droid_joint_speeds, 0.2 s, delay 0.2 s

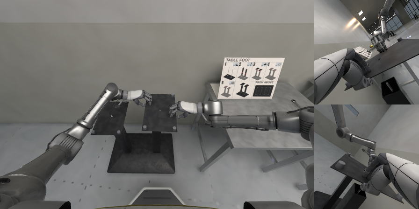R joints 52 60 -90 101 16 24 41, 557 -97 830, 11 57 -81, 16 80 58, 17, tips 14 25 134, 24 58 135, 6 60 133, -11 55 130. L joints 33 27 -22 86 98 -64 -62, 652 59 830, 7 -57 -82, -10 81 -58, 18, tips 15 -27 134, 24 -60 134, 7 -62 133, -11 -60 131. Torso joints 706. Base. Head 0 48. Camera 135 -1 1403, 67 0 -75, 0 -100 0

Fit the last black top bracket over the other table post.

[-0.04, -0.36, -0.10, -0.59, 0.02, 0.30, -0.06, 0.98, 0.000, 0.000, 0.000, 0.000, 0.000, 0.000, 0.000, 0.000, 0.000, 0.000, 0.000, 0.000, 0.06, -0.14, 0.06, -0.58, 0.09, -0.09, -0.50, 0.97, -0.005, 0.000, 0.000, 0.000, 0.000, 0.000, 0.000, 0.000, 0.000, 0.000, 0.000, 0.000, 0.001, 0.000, 0.000, 0.00, 0.00, 0.00]
